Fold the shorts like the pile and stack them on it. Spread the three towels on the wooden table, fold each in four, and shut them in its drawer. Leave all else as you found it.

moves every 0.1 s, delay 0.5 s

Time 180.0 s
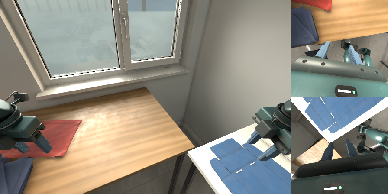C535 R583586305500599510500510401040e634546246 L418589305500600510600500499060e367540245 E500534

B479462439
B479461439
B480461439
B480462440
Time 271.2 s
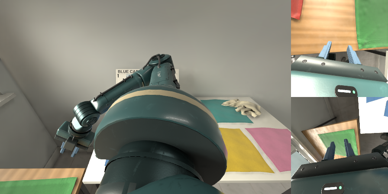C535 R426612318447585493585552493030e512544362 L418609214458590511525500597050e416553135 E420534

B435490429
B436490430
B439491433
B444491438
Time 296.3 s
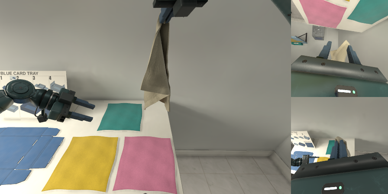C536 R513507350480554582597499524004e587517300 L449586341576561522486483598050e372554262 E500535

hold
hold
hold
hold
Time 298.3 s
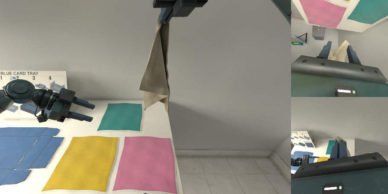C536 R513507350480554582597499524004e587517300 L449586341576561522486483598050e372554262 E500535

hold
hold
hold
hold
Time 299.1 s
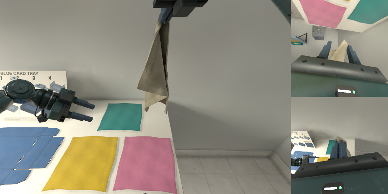C536 R513507350480554582597499524004e587517300 L449586341576561522486483598050e372554262 E500535

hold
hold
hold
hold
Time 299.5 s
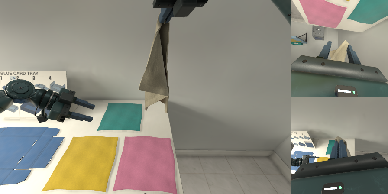C536 R513507350480554582597499524004e587517300 L449586341576561522486483598050e372554262 E500535

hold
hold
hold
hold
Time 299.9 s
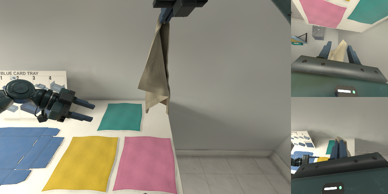C536 R513507350480554582597499524004e587517300 L449586341576561522486483598050e372554262 E500535

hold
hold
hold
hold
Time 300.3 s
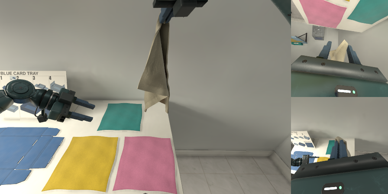C536 R513507350480554582597499524004e587517300 L449586341576561522486483598050e372554262 E500535

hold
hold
L508491501499501496504
L516481503498502491500
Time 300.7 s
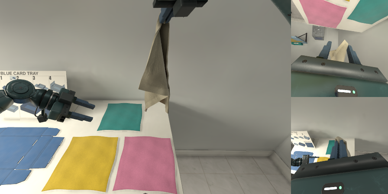C536 R513507350480554582597499524004e587517300 L449586341576561522486483598050e372554262 E500535

L523473505497503488500
L528468506497504486500
L530466506496505484500e511504519
L529465506496504484505
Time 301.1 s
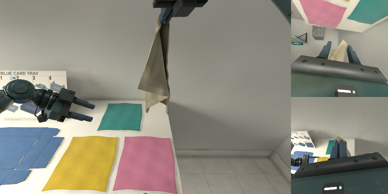C536 R513507350480554582597499524004e587517300 L449586341576561522486483598050e372554262 E500535

L529465506496504484500
L527466506496504484500
L521474505497503488500
L515482503498502492500
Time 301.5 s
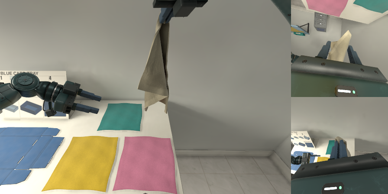C536 R513507350480554582597499524004e587517300 L459575343586548516488489599054e376556268 E500535

L508490501
L502497500500500498500
L500500500
hold
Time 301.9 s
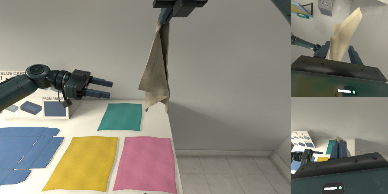C536 R513507350480554582597499524004e587517300 L471560346596526507493498600059e382559277 E500535

hold
hold
hold
hold
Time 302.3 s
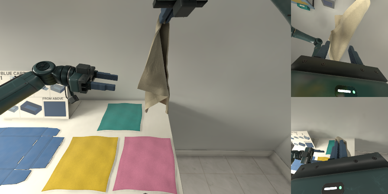C536 R513507350480554582597499524004e587517300 L475555346598519505495500600059e384560280 E500535

hold
hold
hold
hold
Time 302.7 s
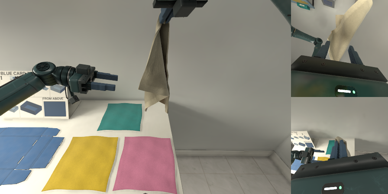C536 R513507350480554582597499524004e587517300 L475555346598518505495500600059e384560280 E500535

hold
hold
hold
L504496495500500501503
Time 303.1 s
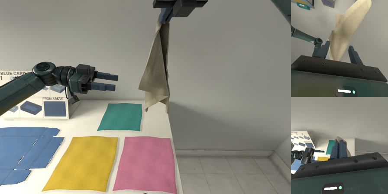C536 R513507350480554582597499524004e587517300 L476555346598518505495500600059e384560280 E500535

L509491489500501502495
L515489484500502503500e498490501
L518489483500502504493e499487503
L520491485500502504500
R500499500 L521494489500502504495
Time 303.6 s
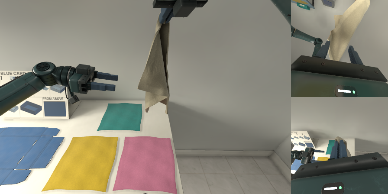C536 R513507350480554582597499524004e587517300 L475555346598518505495500600059e384560280 E500535

L523498493
L524501496500501501496
L525504498
L525506499
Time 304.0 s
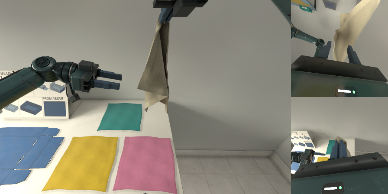C536 R513507350480554582597499524004e587517300 L481550340597523503497500600051e384556281 E500535

L521506499
L515505500e506498506
L507503500
L502501500500500500503
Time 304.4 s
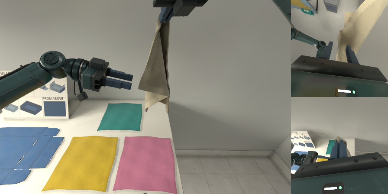C536 R513506350480554582597499524004e587517300 L491549337596527501499500600042e387554285 E500535

hold
L499500500500500500495
hold
hold
